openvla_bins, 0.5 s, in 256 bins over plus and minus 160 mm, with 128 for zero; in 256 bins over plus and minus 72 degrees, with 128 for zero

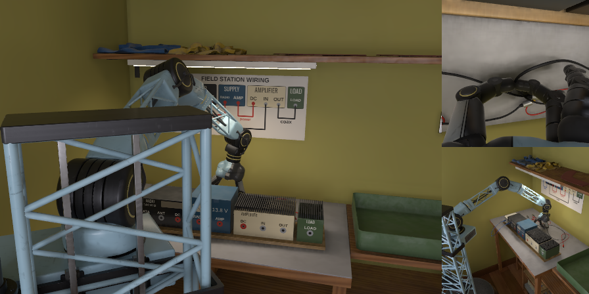R 16 220 1647, -18 94 28, -95 -24 18, 0, tips 0 -12 158, 30 103 172, 0 7 159, -30 103 172. Base. Camera 636, 1 -97 -24

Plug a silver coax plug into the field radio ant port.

128 127 128 128 128 128 50 128 116 131 128 136 121 128 144 133 128 136 121 128 128 128
